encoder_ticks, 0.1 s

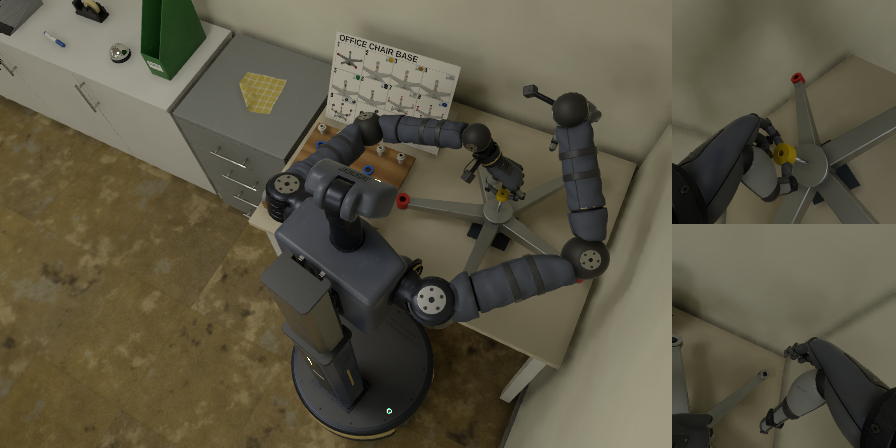R joints 104 40 -70 85 -108 93 -139, 620 -220 1150, 0 0 -100, 100 0 0, 96, tips 15 -12 123, 21 106 124, 4 106 125, -13 107 122, -28 104 102. L joints 77 4 -70 85 75 -71 0, 492 -161 947, 0 0 -100, -23 97 0, 14, tips 18 -26 106, 17 -67 108, 6 -45 63, -10 -43 55, -22 -42 51. Torso joints 617. Base. Camera -302 -423 2300, 29 37 -88, 65 -76 -11
3235,2505,1249,3010,825,3104,466,96,15,-12,123,21,106,124,4,106,125,-13,107,122,-28,104,102,2926,2093,1257,3016,2902,1243,2047,14,18,-26,106,17,-67,108,6,-45,63,-10,-43,55,-22,-42,51,617,0,0,2048

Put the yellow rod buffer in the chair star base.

3235,2505,1248,3010,825,3104,466,96,15,-12,123,21,106,124,4,106,125,-13,107,122,-28,104,102,2920,2094,1254,3015,2898,1248,2044,0,17,-36,103,19,-56,103,6,-45,62,-10,-44,55,-22,-42,51,617,0,0,2048
